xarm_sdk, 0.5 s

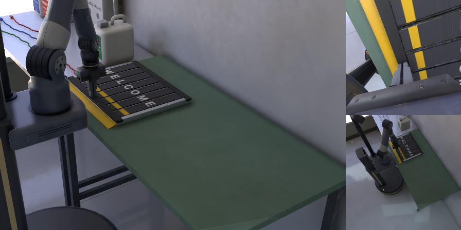R 292 138 44, 0 0 -100, 100 -1 0, 4. Base. Camera -513 -1577 1026, 50 71 -50, 82 -57 2
arm.set_servo_cartesian([291.9, 137.6, 43.8, 179.9, 0.1, 89.3])
arm.set_gripper_position(34)
base.move(0.0, 0.0, 0.0)

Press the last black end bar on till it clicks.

arm.set_servo_cartesian([292.0, 137.0, 34.0, 179.9, 0.1, 89.3])
arm.set_gripper_position(55)
